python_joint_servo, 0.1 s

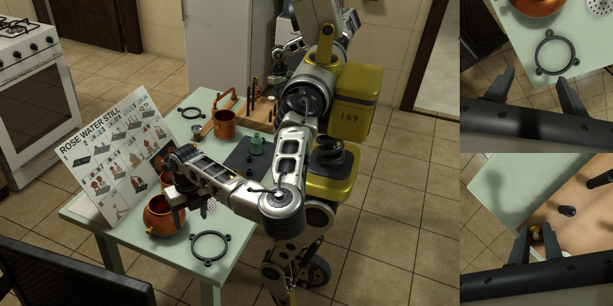R joints 97 94 -128 111 -90 71 -131, 245 -424 61, -22 14 -97, 55 83 -1, 20. L joints 107 105 -117 129 -100 84 -13, 263 408 149, 0 0 -100, -62 -78 0, 66. Torso joints 463. Base. Camera -114 1033 945, 30 -72 -62, -92 -39 0
right.servo_j([1.688, 1.637, -2.227, 1.930, -1.571, 1.240, -2.294])
right.gripper.move(0.020)
left.servo_j([1.867, 1.833, -2.049, 2.251, -1.751, 1.466, -0.228])
left.gripper.move(0.066)
torso.move(0.463)
base.move(0.000, 0.000, 0.000)

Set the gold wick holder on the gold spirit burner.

right.servo_j([1.689, 1.639, -2.224, 1.932, -1.571, 1.245, -2.294])
right.gripper.move(0.010)
